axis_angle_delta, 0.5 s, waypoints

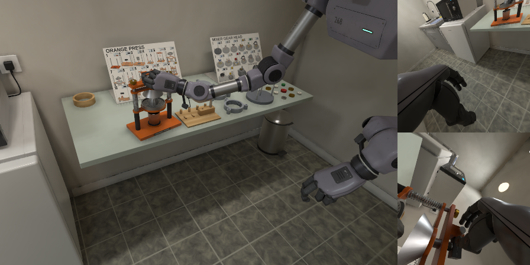R 656 -331 1051, 53 -85 1, 82 51 26, 27, tips 15 26 124, 22 68 125, 5 69 125, -12 42 60, -27 38 55. L 200 256 947, -14 -15 -98, -99 10 12, 59, tips 15 -9 124, 24 -84 125, 5 -84 126, -11 -40 66, -27 -37 60. Base. Camera 654 650 1479, -18 -79 -58, -98 18 6

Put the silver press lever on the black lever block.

right position: -2.7 1.8 -0.3; rotation: 0.95 0.21 -0.22 6.9; gripper: 4.7; thumb: 0.0 -1.0 0.0; index: 0.1 1.0 0.0; middle: 0.0 1.0 0.0; ring: 0.0 -0.2 0.6; little: 0.0 -0.1 0.4
left gripper: 5.9; thumb: 0.0 0.0 0.0; index: 0.0 0.0 0.0; middle: 0.0 0.0 0.0; ring: 0.0 -0.1 -0.1; little: 0.0 0.0 0.0
base: 0.0 0.0 0.0
